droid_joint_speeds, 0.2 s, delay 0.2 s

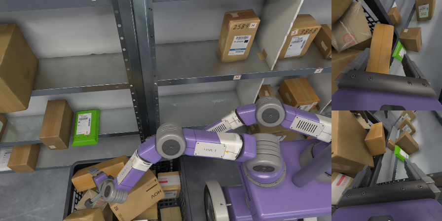R joints -61 95 22 62 14 -17 81, 201 556 680, 14 87 -47, 65 28 71, 94. L joints 75 55 -37 71 -71 -52 -46, 98 822 634, 51 54 -67, 65 27 71, 91. Torso joints 35. Camera -290 530 1666, 58 -4 -81, -9 -100 -1

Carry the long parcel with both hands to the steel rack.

[-0.04, -0.05, -0.06, 0.02, -0.02, 0.02, 0.10, 0.00, -0.01, -0.04, -0.01, 0.02, -0.03, 0.00, 0.03, 0.03, -0.047]
